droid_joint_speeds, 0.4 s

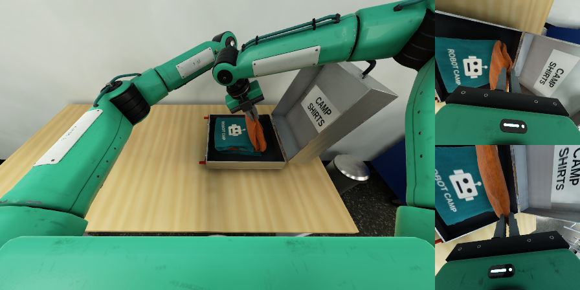R joints 118 19 -115 102 101 -100 74, 553 -134 234, 8 -51 -85, 0 -86 51, 7. L joints 88 3 -75 56 -79 78 52, 705 -129 231, -5 -51 -86, 2 -86 51, 7. Torso joints 590. Base. Head 0 50. Camera 134 -1 576, 64 0 -77, 0 -100 0

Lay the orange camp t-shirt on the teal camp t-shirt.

[-0.10, -0.24, -0.02, -0.15, 0.02, 0.02, 0.09, 0.95, -0.10, 0.22, 0.00, 0.21, 0.00, -0.05, -0.04, 0.96, 0.000, 0.000, 0.000, 0.000, 0.00, 0.00]
